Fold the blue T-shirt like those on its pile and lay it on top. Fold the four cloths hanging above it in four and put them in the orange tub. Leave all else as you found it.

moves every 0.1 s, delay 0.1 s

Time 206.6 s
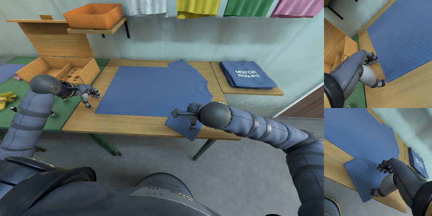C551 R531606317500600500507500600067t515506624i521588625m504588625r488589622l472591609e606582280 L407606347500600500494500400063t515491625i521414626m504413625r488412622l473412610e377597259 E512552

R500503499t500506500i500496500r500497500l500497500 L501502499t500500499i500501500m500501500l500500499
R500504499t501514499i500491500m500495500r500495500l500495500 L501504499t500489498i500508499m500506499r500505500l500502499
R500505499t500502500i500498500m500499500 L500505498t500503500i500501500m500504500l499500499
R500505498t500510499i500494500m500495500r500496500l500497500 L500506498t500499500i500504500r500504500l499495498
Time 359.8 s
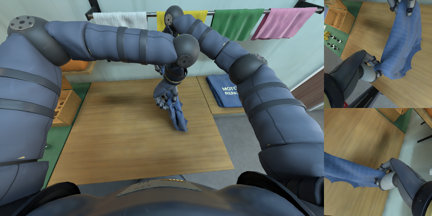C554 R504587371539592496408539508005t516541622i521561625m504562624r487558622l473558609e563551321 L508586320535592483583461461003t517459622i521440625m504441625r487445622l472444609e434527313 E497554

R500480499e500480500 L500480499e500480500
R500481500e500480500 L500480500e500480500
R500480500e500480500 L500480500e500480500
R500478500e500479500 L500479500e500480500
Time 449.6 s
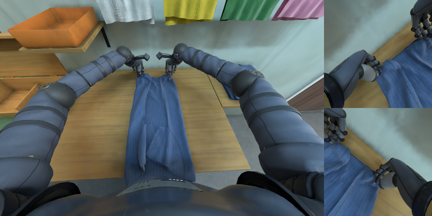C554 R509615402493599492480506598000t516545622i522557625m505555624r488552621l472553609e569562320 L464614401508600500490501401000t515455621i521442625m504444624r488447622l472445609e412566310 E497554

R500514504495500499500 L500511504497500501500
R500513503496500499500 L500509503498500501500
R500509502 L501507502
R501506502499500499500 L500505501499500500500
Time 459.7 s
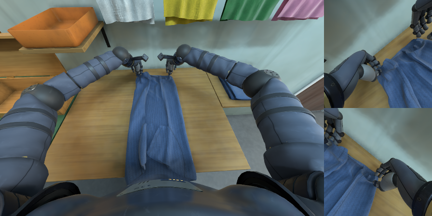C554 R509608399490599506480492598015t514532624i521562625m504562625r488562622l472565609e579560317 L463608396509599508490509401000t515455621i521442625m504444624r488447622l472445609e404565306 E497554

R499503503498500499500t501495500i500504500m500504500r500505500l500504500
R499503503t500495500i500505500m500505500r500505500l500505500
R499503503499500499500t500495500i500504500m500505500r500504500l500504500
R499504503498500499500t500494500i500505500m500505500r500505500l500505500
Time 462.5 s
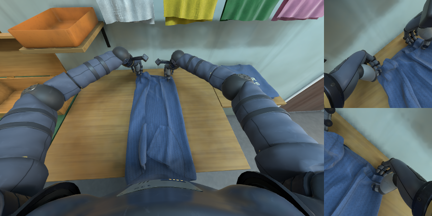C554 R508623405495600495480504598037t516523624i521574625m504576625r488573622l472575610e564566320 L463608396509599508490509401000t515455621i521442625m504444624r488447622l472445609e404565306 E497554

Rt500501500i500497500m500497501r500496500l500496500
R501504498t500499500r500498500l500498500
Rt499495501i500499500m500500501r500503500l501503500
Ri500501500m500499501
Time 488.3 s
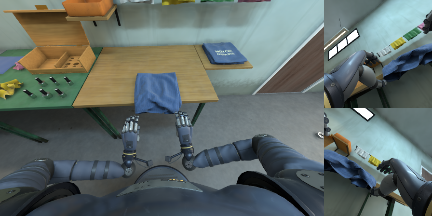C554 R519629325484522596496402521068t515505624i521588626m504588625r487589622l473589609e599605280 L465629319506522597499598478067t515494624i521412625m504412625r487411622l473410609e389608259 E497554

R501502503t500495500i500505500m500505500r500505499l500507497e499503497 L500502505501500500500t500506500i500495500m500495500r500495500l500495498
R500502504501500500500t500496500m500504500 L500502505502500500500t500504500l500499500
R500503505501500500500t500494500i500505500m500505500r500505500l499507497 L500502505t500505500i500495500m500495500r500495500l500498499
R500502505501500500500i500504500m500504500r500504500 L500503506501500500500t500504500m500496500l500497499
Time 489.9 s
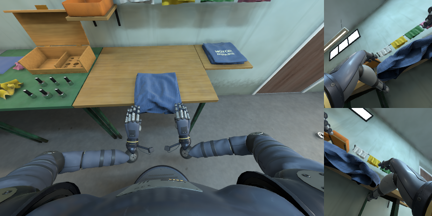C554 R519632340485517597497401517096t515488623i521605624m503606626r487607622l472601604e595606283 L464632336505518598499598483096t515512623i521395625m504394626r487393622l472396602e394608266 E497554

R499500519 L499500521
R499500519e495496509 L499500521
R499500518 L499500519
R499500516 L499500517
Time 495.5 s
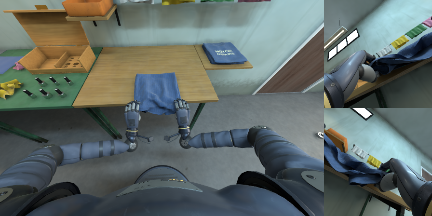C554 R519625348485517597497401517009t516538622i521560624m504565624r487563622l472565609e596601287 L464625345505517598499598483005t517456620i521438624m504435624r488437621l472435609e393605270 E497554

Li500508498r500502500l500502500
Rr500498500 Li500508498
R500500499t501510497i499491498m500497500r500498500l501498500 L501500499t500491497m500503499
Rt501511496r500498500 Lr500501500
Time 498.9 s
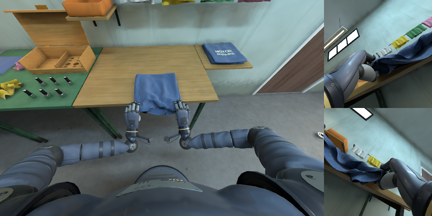C554 R519625347485517597497401517004t517539623i521559626m504558625r488552622l472553609e596602287 L464625345505517598499598483003t517456621i521438624m504438624r488441621l473439609e393605270 E497554

R501485503495500499500 L499485502495500500500
R500479504492500499500 L499478504492500500500
R500475504491500499500 L499475505490500500500e486484503
R500473505490500498500 L500474505490500501500e487484505
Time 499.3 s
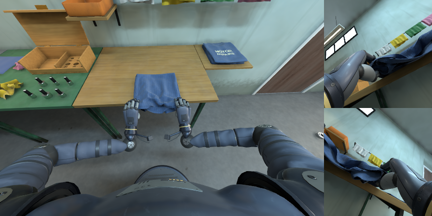C554 R519618349485526595496404526004t517539624i521559626m504558625r488552622l472553609e601597288 L464618346505526596499597474003t517456621i521438624m504438624r488441621l473439609e388600271 E497554

R500473506490500498500e512481506 L500473505490500501500e488485504
R500474506490500499500e510481506 L499473505490500500500e490485504
R500474506489500498500e509481506 L499474506489500500500
R500474506489500498500t500519492e508482506 L499474507489500501500
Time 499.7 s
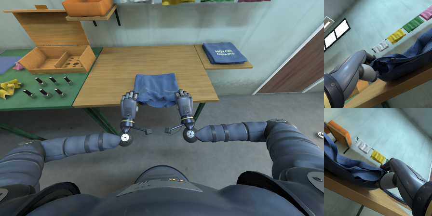C554 R519609351486539591494408539004t517539624i521559626m504557625r488552622l472553609e605590289 L463609348504539592498592461003t517456621i521439624m504438624r488441621l473439609e385595272 E497554

R500474507489500498500e506482507 L499474507489500501500
R500474508489500498500e505481508 L499474507488500500500
R500474508488500498500e504480509 L499474508488500500500
R500475508488500498500e502479510 L499475508489500501500
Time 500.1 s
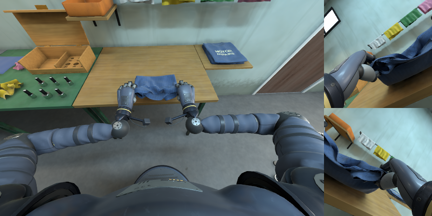C554 R519597354488556582491417555004t517539624i521558626m504557625r488552622l472553609e608580293 L463597351504556583498583444003t517456621i521439624m504438624r488441621l473439609e382586277 E497554

R500476508488500499500e501479510 L500476508488500501500
R500476508488500499500e499478510 L500476508488500500500
R499476508489500498500e498477511 L499476508488500500500m501503499
R499476508489500498500 L499476508488500501500
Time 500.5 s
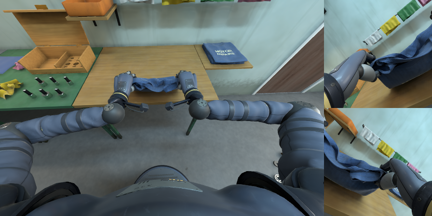C554 R519588357489568572490427568004t517539624i521558626m504557625r488552622l472553609e608573297 L463588354504568573497573432003t517456621i521439624m504438624r488441621l473439609e381580282 E497555

R499477508488500498500 L500476509488500501500
R500476509488500498500 L500477509488500500500
R500477509489500498500 L500478509489500500500m500503499
R500480508490500498500i499486495m500495498 L500480507490500501500
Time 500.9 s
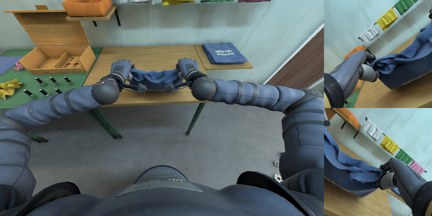C554 R519579360491580559488440579003t517539624i521558626m504557625r488552622l472553609e606564301 L463579357503580560496560420003t517456621i521439624m504438624r488441621l473439609e383571288 E497554

R499484506491500499500 L500483506492500501500
R500488504494500499500 L499488505494500500500
R500492502496500499500l500499500 L500492503496500500500t500489495
Rm501495498
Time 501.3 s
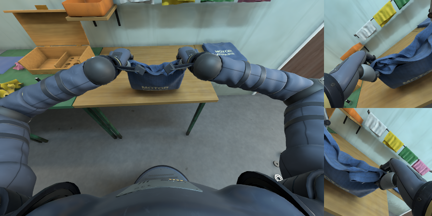C554 R519572363493587549487451586003t517539624i521557626m504557625r488552622l472553609e604557304 L463572360502587549496549413003t517457621i521439624m504439624r488441621l473439609e385565293 E497554

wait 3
R500500500
hold
Li499509497
hold
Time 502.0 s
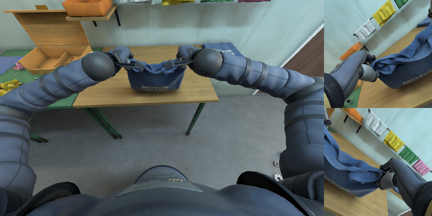C554 R519571363493588547486452587003t517539624i521557626m504556625r488552622l472552609e604557305 L463571360502588548496548412003t517456621i521439624m504439624r488441621l473439609e386564293 E497554

hold
R500496500e501493500 L500496500e499492500
R500489500e501486500 L500489500e499486500
R500481499e500481500 L499481499e499481500
R500476499e500479500 L500477499e500480501
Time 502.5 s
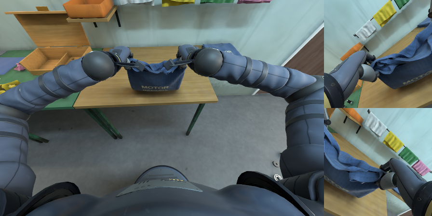C554 R518571363493588547486452587003t517539624i521557626m504556625r488552622l472552609e604557304 L463571360502588548496548412003t517456621i521439624m504439624r488441621l473439609e385564293 E497555

R500475499e499479501 L500475499e501479501
R500478500e500479500 L500477500e500479500
R500479500e500479500 L500478500e500478500
R500479500e500479500 L500479500e500479500
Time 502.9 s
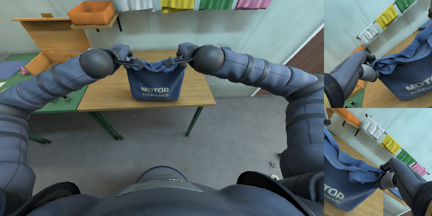C554 R518569363493588547486452587003t517539624i521557626m504556625r488552622l472552609e604556305 L463569360502588548496548412003t517456621i521439624m504439624r488441621l473439609e385564294 E497554

R500479500e500479500 L500479499e500479500
R500480500e500479500 L500480499e500480500
R500481499e500481500 L500481500e500481500
R501481499e500482500 L500482500e500481500
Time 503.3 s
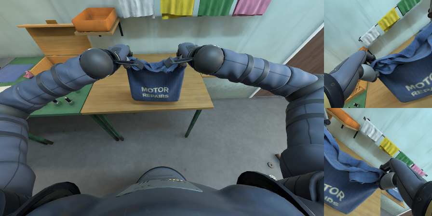C554 R518569363493588547486452587003t517539624i521557626m504556625r488551622l472552609e604556305 L463569360502588548496548412003t517456621i521439624m504439624r488441621l473439609e385563294 E497554

R501482500e500482500 L500482500e500482500
R500483500e500483500 L500482499e500483500
R500483500e500483500 L500483499e500484500
R500484499e500484500 L500485500e500484500
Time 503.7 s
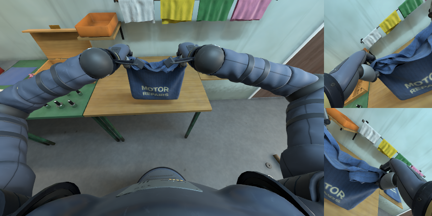C554 R519569363493588547486452587003t517539624i521557626m504556625r488551622l472552609e604555305 L463569360502588548496548412003t517456621i521439624m504439624r488441621l473439609e385563294 E497554

R500488499e500486499 L500489500e500486499
Re500491499 L500494500e498490498
Le500497499
hold
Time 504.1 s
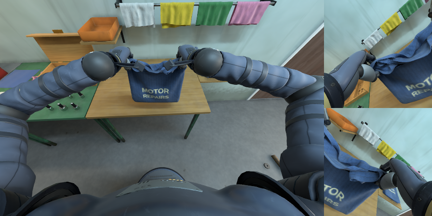C554 R519571363493588547486452587003t517539624i521557626m504556625r488551622l472552609e604556305 L463571360502588548496548412003t517456621i521439624m504439624r488441621l473439609e385563293 E497554

hold
hold
hold
hold
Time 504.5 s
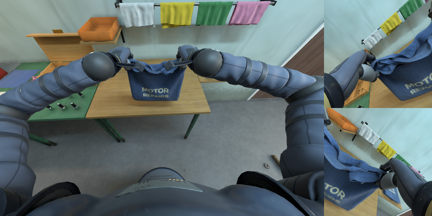C554 R519571363493588547486452587003t517539624i521557626m504556625r488551622l472552609e604556304 L463571360502588548496548412003t517456621i521439624m504439624r488441621l473439609e385564293 E497554

R500499500
hold
hold
hold
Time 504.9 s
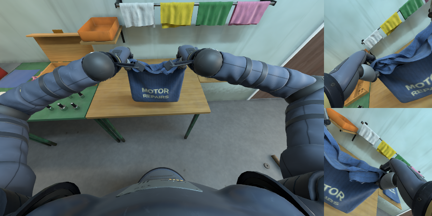C554 R519571363493588547486452587003t517539624i521557626m504556625r488551622l472552609e604556304 L463571360502588548496548412003t517456621i521439624m504439624r488441621l473439609e385564293 E497554

hold
hold
hold
hold
hold
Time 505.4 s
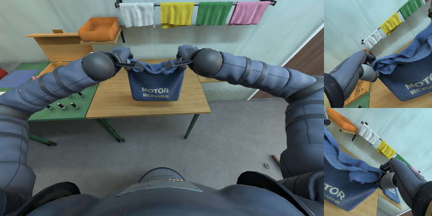C554 R519571363493588547486452587003t517539624i521557626m504556625r488551622l472552609e604556305 L463571360502588548496548412003t517456621i521439624m504439624r488441621l473439609e385563293 E497554

hold
B500500497
B501500491
B502500482
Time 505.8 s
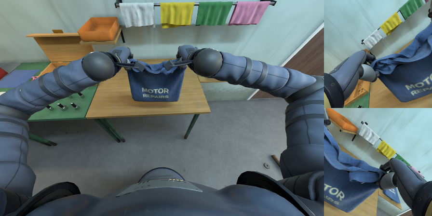C554 R519571363493588547486452587003t517539624i521557626m504556625r488551622l472552609e604556305 L463571360502588548496548412003t517456621i521439624m504439624r488441621l473439609e385563293 E497554

B503500473
R502500500 B503500465
L502500500 B504500457
R502499499 B505500450
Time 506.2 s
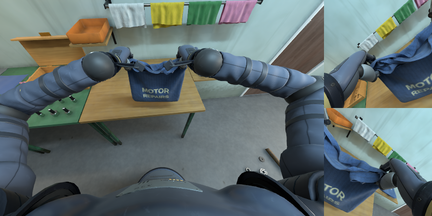C554 R519571363493588547486452587003t517539624i521557626m504556625r488551622l472552609e604556304 L463571360502588548496548412003t517456621i521439624m504439624r488441621l473439609e385563293 E497554

B506500444
Rt501520492 L501499500 B506500438
R501500500 B507500432
R501500500500501500500 B507500427
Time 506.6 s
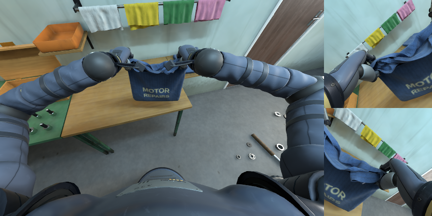C554 R519571363493588547486452587003t517539624i521557626m504556625r488552622l472552609e607556302 L463571360502588548496548412003t517456621i521439624m504439624r488441621l473439609e388563297 E497554

B508499424
R501499499 L501499500 B508499421
R501499499 B508499419
B508499418
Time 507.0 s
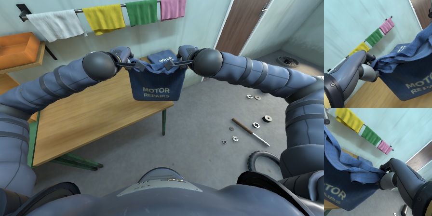C554 R519571363493588547487452587003t516539624i521557626m504556625r488552622l472552609e604556304 L463571360502588548496548412002t517456621i521439624m504439624r488441621l473439609e386563293 E497554

B509499417
B509499417
L500500499 B508499419
B507499422
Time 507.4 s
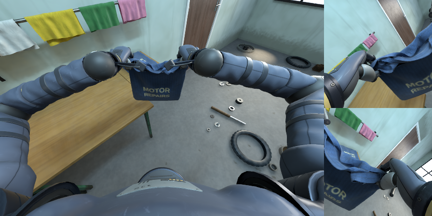C554 R519571363493588547487452587003t516539624i521557626m504557625r488552622l472552609e607556301 L463571360502588548496548412002t517456621i521439624m504439624r488441621l473439609e388563297 E497554

B507499425
B507499429
B507499434
B506500439
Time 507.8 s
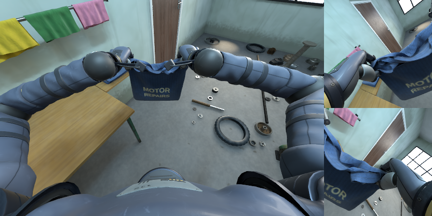C554 R519571363493588547487452587003t516539624i521557626m504557625r488552622l472552609e604556304 L463571360502588548496548412002t517456621i521439624m504439624r488441621l473439609e386564294 E497554

R499500500 B506500445
L499499499 B505500452
R499499499 B504500460
B503500467
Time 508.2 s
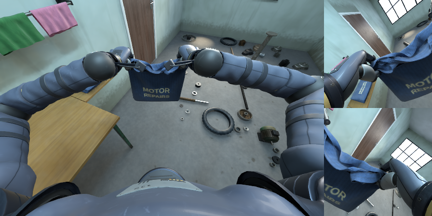C554 R519571363493588547487452587003t516539624i521557626m504557625r488552622l472552609e604556304 L463571360502588548496548412002t517456621i521439624m504439624r488441621l473439609e386564293 E497554

B502500475
L498500499 B502500483
R498499499 B501500492
B503500498
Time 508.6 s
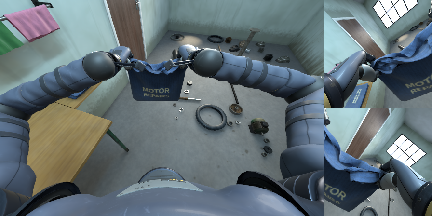C554 R519571363493588547487452587003t516539624i521557626m504557625r488552622l472552609e604556304 L463571360502588548496548412002t517456621i521439624m504439624r488441621l473439609e385564293 E497554

B508500501
R500500501 B516500501
B524500501
B531500501
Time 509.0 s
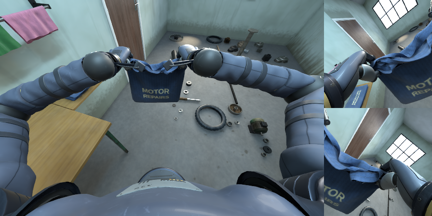C554 R519571363493588548487452587003t516539624i521557626m504557625r488552622l472552609e604556306 L463571360502587548496548413002t517456621i521439624m504439624r488441621l473439609e385564294 E497555

L500501503 B538500501
B544500500
B550500500
B556500500
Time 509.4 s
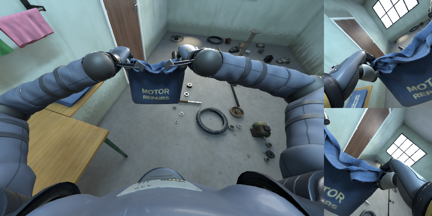C554 R519571363493588547487452587003t516539624i521557626m504557625r488552622l472552609e604556305 L463571360502588548496548412002t517456621i521439624m504439624r488441621l473439609e385564294 E497555

B561500500
B564500500
B567500500
B570500500
